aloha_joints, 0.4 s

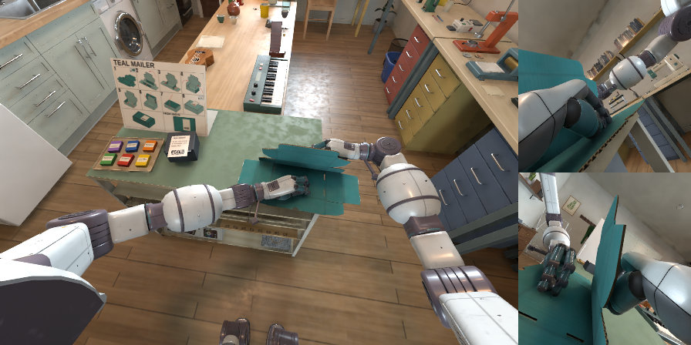R joints 38 28 -21 74 112 -75 -87, 674 -130 860, 6 67 -74, 6 74 67, 0, tips 19 51 152, 30 63 155, 5 62 154. L joints 43 36 -72 93 11 22 28, 556 -107 811, 31 -76 -57, -21 53 -82, 0, tips 20 -67 146, 32 -65 155, 5 -67 156. Torso joints 536. Base. Head 8 55. Camera 138 11 1503, 57 8 -82, 14 -99 0
[0.754, 0.626, -1.255, 1.625, 0.184, 0.389, 0.493, 0.00, 0.020, -0.067, 0.146, 0.032, -0.065, 0.155, 0.005, -0.067, 0.156, 0.671, 0.488, -0.363, 1.298, 1.950, -1.313, -1.515, 0.00, 0.019, 0.051, 0.152, 0.030, 0.063, 0.155, 0.005, 0.062, 0.154, 0.536, 0.000, 0.000, 0.000, 0.141, 0.961]

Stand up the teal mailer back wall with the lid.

[0.823, 0.660, -1.288, 1.692, 0.151, 0.320, 0.575, 0.00, 0.021, -0.053, 0.151, 0.030, -0.060, 0.154, 0.006, -0.062, 0.154, 0.773, 0.459, -0.359, 1.087, 1.964, -1.404, -1.605, 0.00, 0.023, 0.058, 0.150, 0.030, 0.058, 0.152, 0.006, 0.061, 0.153, 0.536, 0.000, 0.000, 0.000, 0.140, 0.959]
